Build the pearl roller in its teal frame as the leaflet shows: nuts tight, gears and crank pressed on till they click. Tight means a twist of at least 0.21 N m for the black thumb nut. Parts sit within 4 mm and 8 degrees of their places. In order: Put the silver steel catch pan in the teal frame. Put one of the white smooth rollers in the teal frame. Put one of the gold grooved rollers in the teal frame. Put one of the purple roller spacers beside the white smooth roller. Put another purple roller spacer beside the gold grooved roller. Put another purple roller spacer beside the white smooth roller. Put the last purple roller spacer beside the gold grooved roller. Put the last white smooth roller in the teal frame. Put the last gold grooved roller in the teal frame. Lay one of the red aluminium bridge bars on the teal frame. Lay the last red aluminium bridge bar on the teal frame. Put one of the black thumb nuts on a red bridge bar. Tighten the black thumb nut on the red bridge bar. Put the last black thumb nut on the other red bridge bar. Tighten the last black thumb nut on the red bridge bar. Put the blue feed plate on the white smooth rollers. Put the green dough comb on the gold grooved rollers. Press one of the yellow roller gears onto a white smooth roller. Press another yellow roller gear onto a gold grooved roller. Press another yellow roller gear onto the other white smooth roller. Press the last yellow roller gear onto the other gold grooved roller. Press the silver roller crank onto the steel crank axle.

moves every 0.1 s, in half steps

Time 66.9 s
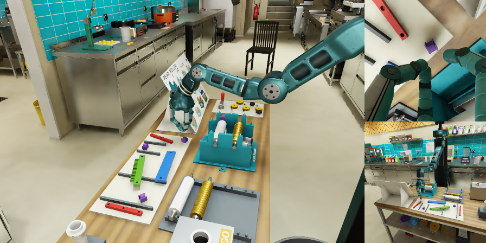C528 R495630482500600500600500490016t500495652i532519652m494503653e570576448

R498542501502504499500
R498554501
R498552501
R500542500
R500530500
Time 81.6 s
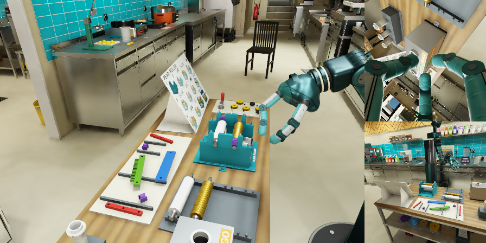C528 R550580380442573464576534445024t500480653i517510652m482510653e646583409

R497502501 B483499527
B490499517
R497502500 B497499509
R494502501 B504499503
B513499502
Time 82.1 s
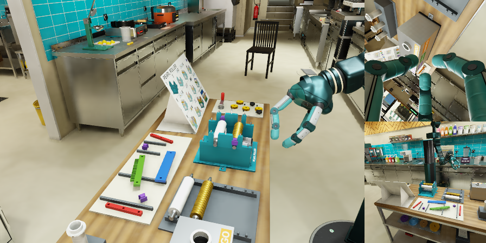C528 R554580377443573462578534447024t500480653i517510652m482510653e651583409

B523499503
B533500506
B541500507
B549500506
R498502496 B556500504
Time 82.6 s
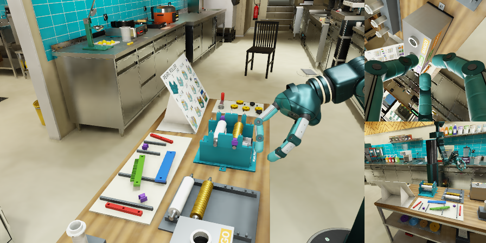C528 R540580363443573462578534448024t500480653i517510652m482510653e638583396

B562500504
B567500504
B570501504
B572501504
B572501502
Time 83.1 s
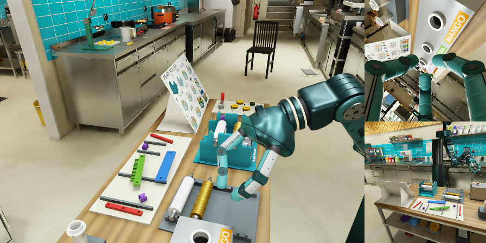C528 R516581335444573462579534448024t500480653i517510652m482510653e615583370

B571501501
B570501501
B567501500
B562501499
B556500499
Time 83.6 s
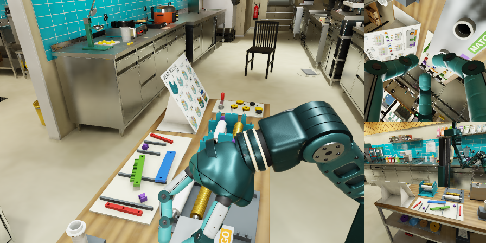C528 R492581309444573462579534449024t500480653i517510652m482510653e591583344

B549500499
B540500500
B532500500
B523500500
B514500500
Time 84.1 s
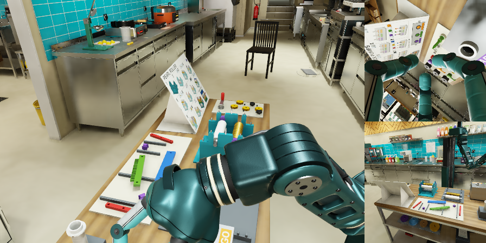C528 R480581297444573462579534448024t500480653i517510652m482510653e577583329

hold
hold
hold
hold
hold
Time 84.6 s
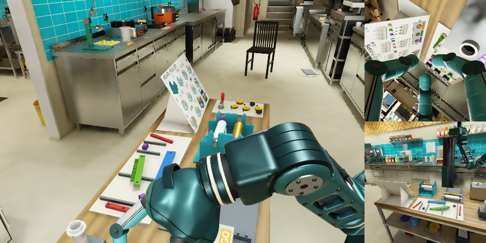C528 R480580296444573462579534448024t500480653i517510652m482510653e576583329

hold
hold
hold
hold
B500500498
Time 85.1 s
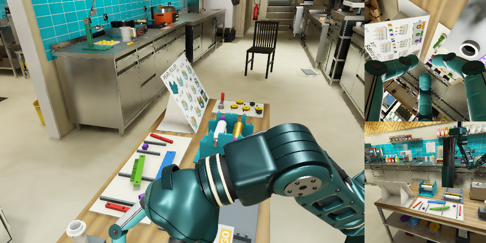C528 R480581296444573462579534448024t500480653i517510652m482510653e576583329

B502500491
B504500479
B506500465
R498502503 B507500453
B509499442
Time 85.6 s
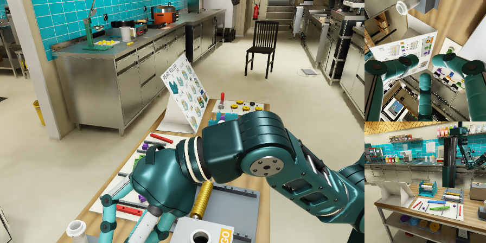C528 R472581312440573469572534440024t500480653i517510652m482510653e572583333

R498500503 B511499434
B512499428
R499500502 B513499424
B513499421
B514499420
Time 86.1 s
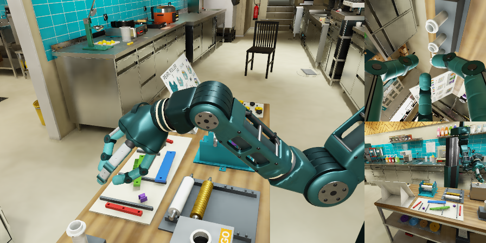C528 R459581355433573486554534423024t500480653i517510652m482510653e562583347

B513499423
B512499427
B511499434
R500498498 B510499442
B508499453
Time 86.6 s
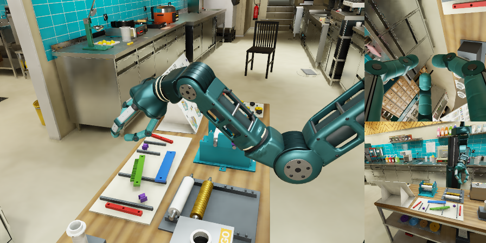C528 R458581395432573502533534412024t500480653i517510652m482510653e556583363

B505500464
R500500498 B503500477
R502498496 B502500489
hold
R500500496
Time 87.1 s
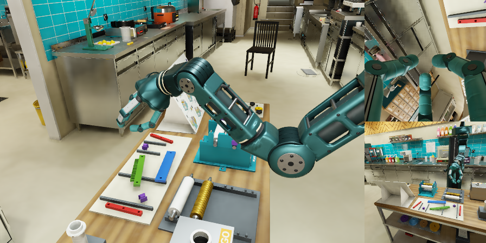C528 R460580404432573506528534410024t500480653i517510652m482510653e555583368

hold
hold
hold
R504520500498500494500
R508542498495500486500
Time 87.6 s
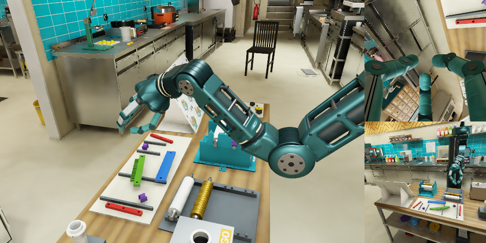C528 R460582403433574506529533410024t500480653i517510652m482510653e555583368

R512564496493500480500
R514576493493500476500
R516592493491500472500
R520602493489500468500
R522606493489500466500
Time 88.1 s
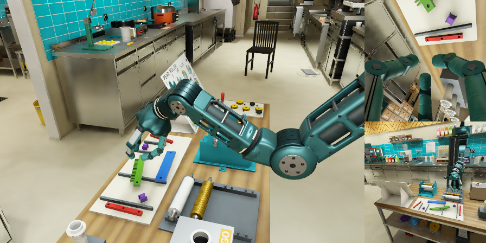C528 R465607402454589499535517408024t500480653i517510652m482510653e555584367

R522602491491500468500
R518592491491500472500
R514582491491500476500
R506564494493498480500
R502548496495498486500
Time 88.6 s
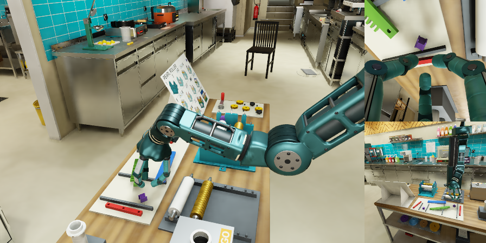C528 R469628399475597491538501408024t500480653i517510652m482510653e553581368

R500526498498500492500
hold
hold
hold
hold
Rt500494499i496498501m504498501
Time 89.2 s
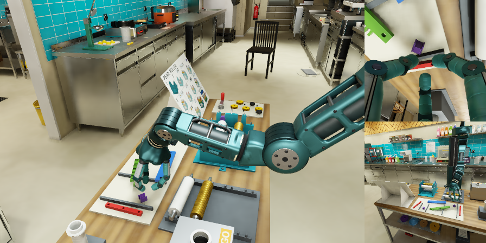C528 R469630399477597491538500407024t500480653i517510652m482510653e551580368

hold
Rt500494499i496498500m504498500
Rt500491500i496498500m504498500
Rt500490500i496498500m504497500
Rt500491501i496498500m504497500
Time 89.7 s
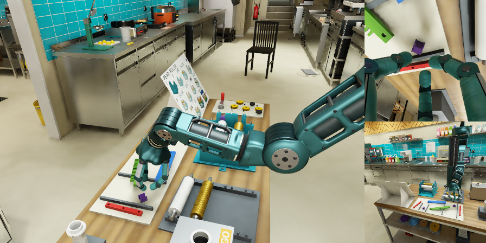C528 R469630399477597491538500407023t500470652i513508653m487508653e551580368

Ri495497499m505497499
hold
Rt500499500
hold
hold
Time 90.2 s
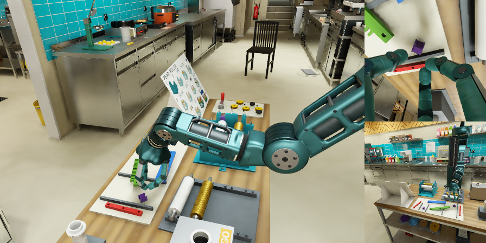C528 R469630399477597491538500407020t500463653i508505652m492505653e551580368

R494520500500490500500
R490540498500480500500
R488550496500482500500
R488550496500488500500
R490542496
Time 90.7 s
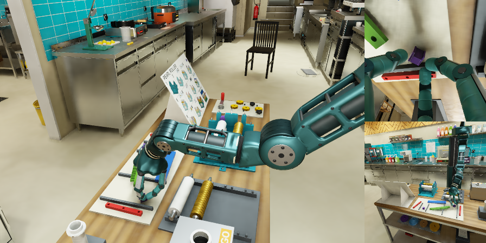C528 R466641399479597488549499413020t500463653i508505652m492505653e550579370

R492530496
hold
R500504498
hold
Rm501500500
Rt500503500i498499500m502499500
Rt500505500i496498500m504498500
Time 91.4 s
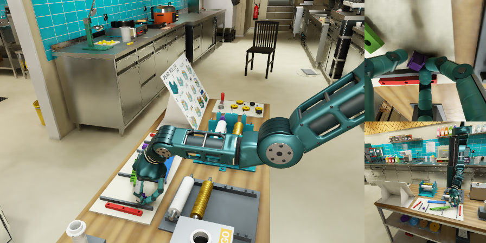C528 R466644398479597488549500413019t500464653i508505653m493504652e549578370

Rt500505500
Rt500505500
Rt500506500
hold
Rt500503498i493496496m506496496
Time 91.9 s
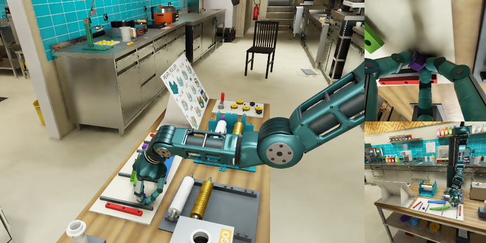C528 R466644398479597488549500413013t500470653i507504654m494504654e549578370

Rt500508496i486492491m513492491
Rt500514494i479488486m520488486
Rt500510497i484491490m515491490
hold
hold
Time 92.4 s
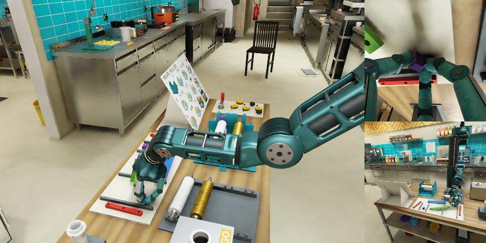C528 R466644398479597488549500413011t500472652i506503653m495503653e549578370

hold
hold
hold
hold
R500478502
R504454506500504500500
